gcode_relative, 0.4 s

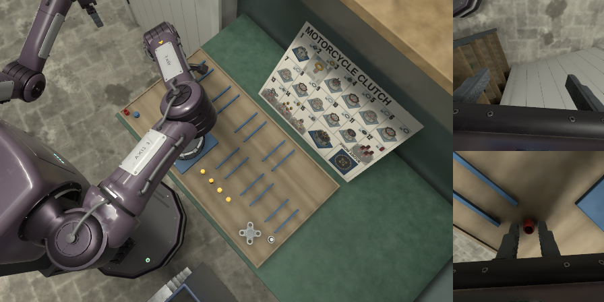R 526 2 38, 0 0 -100, -82 -57 0, 27. L 545 371 126, 0 0 -100, 50 87 0, 110. Base. Camera 221 -412 1056, 21 15 -97, 60 -80 1

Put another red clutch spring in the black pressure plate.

T1 G91 G1 X-0.5 Y0.4 Z-2.8 A0.0 B0.0 C0.0 S0.0
